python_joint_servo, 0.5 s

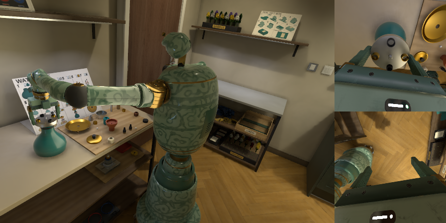R joints 91 14 87 122 53 122 3, 190 -569 174, 0 0 -100, 0 -100 0, 110. L joints 110 67 -104 74 128 -104 29, 521 511 183, 1 0 -100, -18 -98 0, 99. Torso joints 278. Base. Camera -384 918 716, 44 -78 -44, -83 -54 13
right.servo_j([1.589, 0.250, 1.527, 2.121, 0.922, 2.130, 0.046])
right.gripper.move(0.110)
left.servo_j([1.914, 1.161, -1.810, 1.290, 2.225, -1.812, 0.506])
left.gripper.move(0.099)
torso.move(0.278)
base.move(0.000, 0.000, 0.000)

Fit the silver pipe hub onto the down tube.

right.servo_j([1.593, 0.249, 1.523, 2.123, 0.917, 2.130, 0.045])
left.servo_j([1.907, 1.173, -1.808, 1.301, 2.219, -1.796, 0.499])
left.gripper.move(0.089)
